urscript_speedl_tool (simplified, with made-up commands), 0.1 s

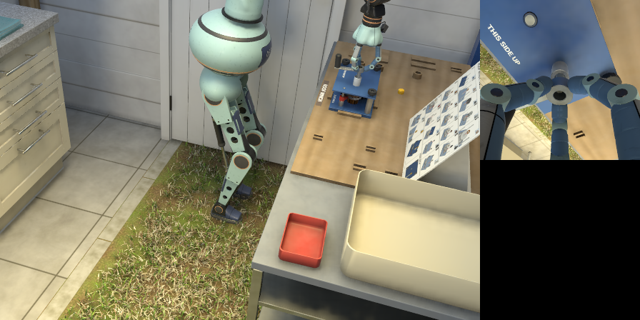R 463 755 1594, 0 100 0, 24 0 -97, 20, tips 0 -17 146, 15 9 145, -17 10 146. Base. Camera 1755, 5 59 80, 100 -8 0

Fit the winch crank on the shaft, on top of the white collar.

speedl(in_tool([0.000, 0.000, 0.032, 0.00, 0.00, 0.00]), a=5)
rq_move(246)
set_thumb([0.000, 0.000, 0.000])
set_index([0.000, 0.000, 0.000])
set_middle([0.000, 0.000, 0.000])
set_base([0.000, 0.000, 0.00])
